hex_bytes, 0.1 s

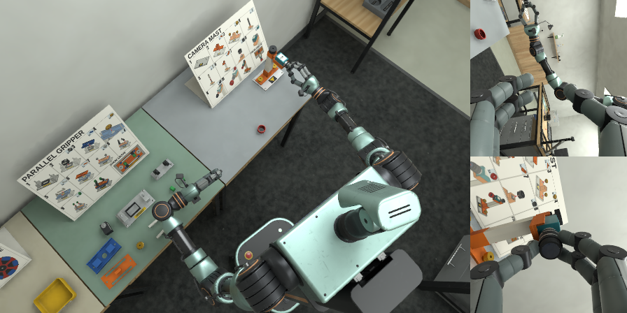R 285 1250 858, -70 -5 72, 18 -98 11, 18, tips 0 -18 145, 12 18 146, -12 16 146. L -29 1179 351, 80 0 60, 15 -97 -21, 35, tips 0 27 145, 12 -25 146, -12 -25 147. Base. Camera 1434, 3 94 33, 100 -3 0

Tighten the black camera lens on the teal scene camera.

80980180380C7F5A91FA2800800800800800800800800800800800800800800800B90800800800800800800800800800800800800
